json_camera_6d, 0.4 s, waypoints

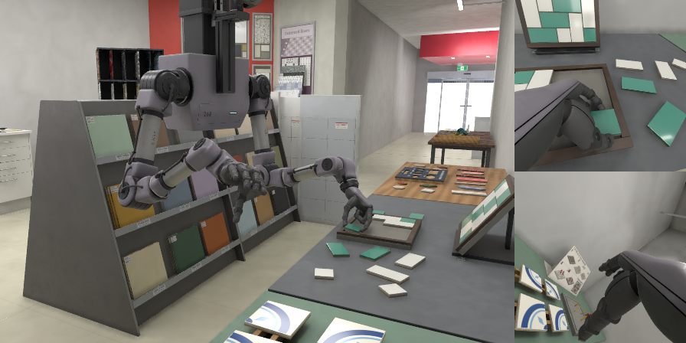R -22 74 945, 4 74 -67, 46 -61 -65, 96, tips 15 -12 123, 26 105 124, 5 106 125, -16 106 122, -40 102 103. L 325 183 1396, -38 88 -30, -91 -30 28, 28, tips 15 -16 124, 23 -74 125, 5 -45 63, -12 -42 56, -28 -40 51. Base. Camera 467, 1 -98 -18
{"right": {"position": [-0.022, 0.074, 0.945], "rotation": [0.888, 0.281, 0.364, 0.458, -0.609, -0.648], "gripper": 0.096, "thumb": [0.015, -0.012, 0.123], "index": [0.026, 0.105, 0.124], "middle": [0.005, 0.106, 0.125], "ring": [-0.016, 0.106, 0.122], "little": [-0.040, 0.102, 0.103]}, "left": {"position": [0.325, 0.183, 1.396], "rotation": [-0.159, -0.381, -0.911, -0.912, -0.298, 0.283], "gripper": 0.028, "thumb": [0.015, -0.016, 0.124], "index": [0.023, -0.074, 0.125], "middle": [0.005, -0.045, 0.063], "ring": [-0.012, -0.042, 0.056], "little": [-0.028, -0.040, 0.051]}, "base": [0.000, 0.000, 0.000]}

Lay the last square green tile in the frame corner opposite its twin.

{"right": {"position": [-0.022, 0.074, 0.945], "rotation": [0.888, 0.281, 0.364, 0.458, -0.609, -0.648], "gripper": 0.096, "thumb": [0.015, -0.012, 0.123], "index": [0.026, 0.105, 0.124], "middle": [0.005, 0.106, 0.125], "ring": [-0.016, 0.106, 0.122], "little": [-0.040, 0.102, 0.103]}, "left": {"position": [0.323, 0.188, 1.397], "rotation": [-0.158, -0.381, -0.911, -0.912, -0.298, 0.283], "gripper": 0.029, "thumb": [0.015, -0.015, 0.124], "index": [0.023, -0.075, 0.125], "middle": [0.005, -0.045, 0.062], "ring": [-0.012, -0.041, 0.056], "little": [-0.027, -0.040, 0.051]}, "base": [0.000, 0.000, 0.000]}
